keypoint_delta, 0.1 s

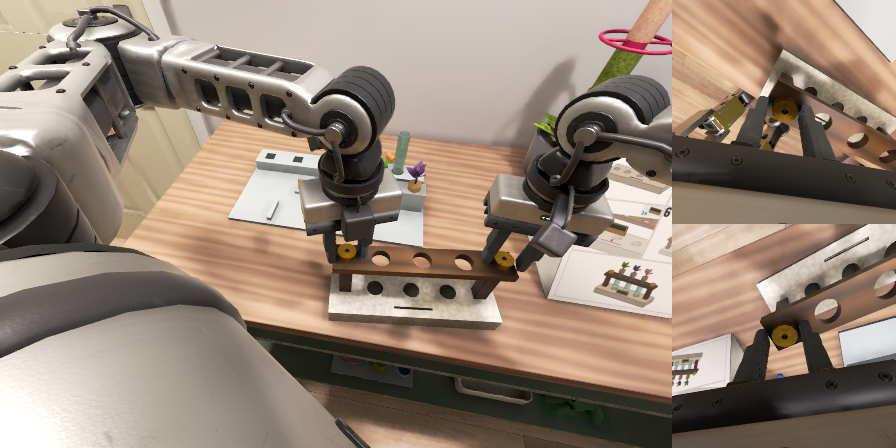R 236 346 238, 0 100 0, -96 0 28, 35. L 15 345 250, 0 100 -1, 98 0 22, 35. Base. Head 40 49. Camera 482, 0 75 66, 100 0 0

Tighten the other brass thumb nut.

R500500500487500504512500496 L500500500487500497512500503
